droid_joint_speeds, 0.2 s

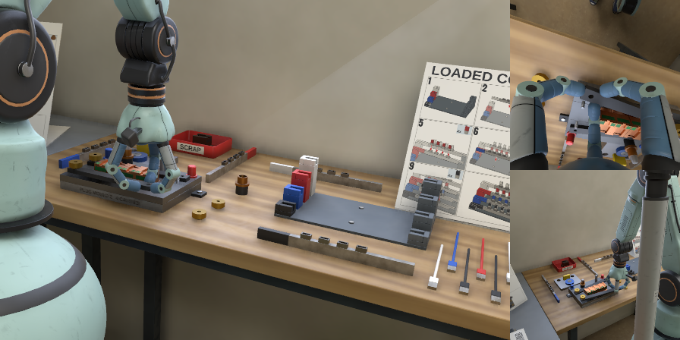R joints 3 15 141 1 16 -81, 290 -14 42, 1 0 -100, 23 97 0, 23, tips 0 -23 131, 15 8 133, -18 9 132. Torso joints 286. Base. Camera -483 -500 381, 89 34 -31, 37 -92 7

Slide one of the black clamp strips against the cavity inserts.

[0.00, -0.04, -0.02, -0.01, 0.06, 0.00, 0.94, 0.000, 0.007, 0.002, -0.005, -0.005, -0.004, 0.008, 0.001, -0.003, 0.000, 0.000, 0.000, 0.00]
